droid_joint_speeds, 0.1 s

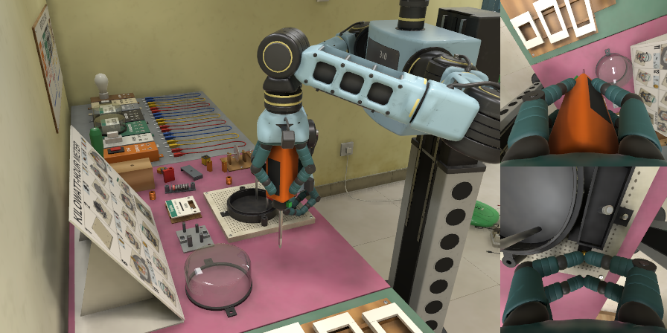R joints 75 -9 -100 80 -104 80 62, 349 134 19, 0 0 -100, -87 -49 0, 0, tips 19 -7 110, 19 9 110, -19 7 109, -19 -7 109. L joints 101 76 -83 102 -84 107 22, 435 393 259, 0 1 -100, 100 -9 0, 20, tips 19 18 130, 19 -18 130, -19 -17 130, -19 17 131. Torso joints 685. Base. Camera 554 1025 612, -9 -89 -45, -99 11 -1

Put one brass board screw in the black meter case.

[0.00, 0.00, 0.00, 0.00, 0.00, 0.00, 0.00, 0.95, 0.000, -0.025, -0.001, 0.000, 0.022, 0.000, 0.000, 0.022, 0.001, 0.000, -0.022, 0.001, 0.00, 0.00, 0.00, 0.00, 0.00, 0.00, 0.00, 0.96, 0.000, 0.000, 0.000, 0.000, 0.000, 0.000, 0.000, 0.000, 0.000, 0.000, 0.000, 0.000, 0.000, 0.000, 0.000, 0.00]
